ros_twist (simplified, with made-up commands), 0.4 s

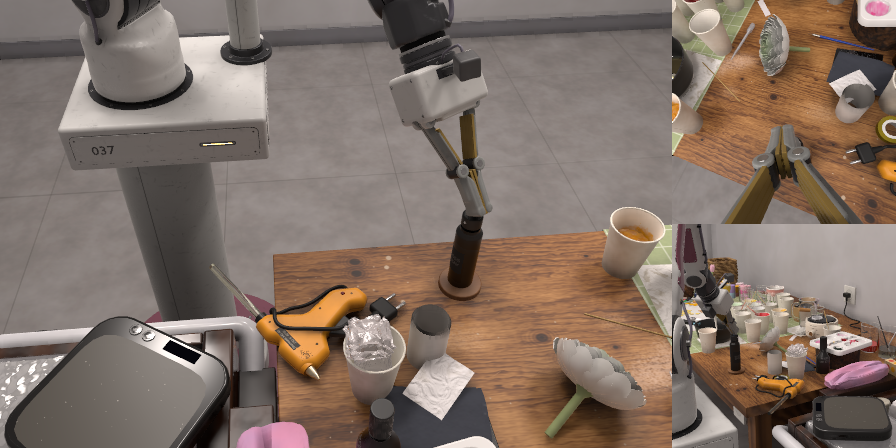R 386 461 153, 53 30 -79, 49 -87 -1, 0. Camera 952 226 677, -72 7 -69, 10 100 0

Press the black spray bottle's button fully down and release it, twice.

twist: {linear: {x: 0.000, y: -0.001, z: -0.017}, angular: {x: 0.00, y: 0.00, z: 0.00}}
gripper: {position: 0.000}
